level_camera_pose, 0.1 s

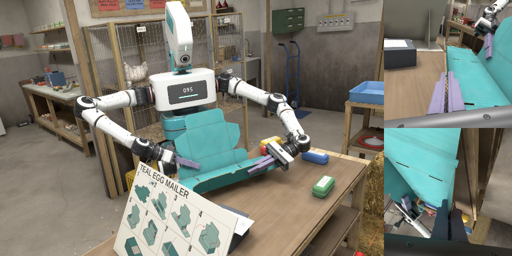R -39 567 1074, 84 51 18, -37 29 88, 2. L 174 565 987, -92 24 -30, -37 -29 88, 3. Base. Camera 671, -4 34 94, 99 10 0
R490642518584551518463529588002 L544641497408524470463471588003 B500500500

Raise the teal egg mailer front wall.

R491648518581554522466514593000 L543647497408526470466485593000
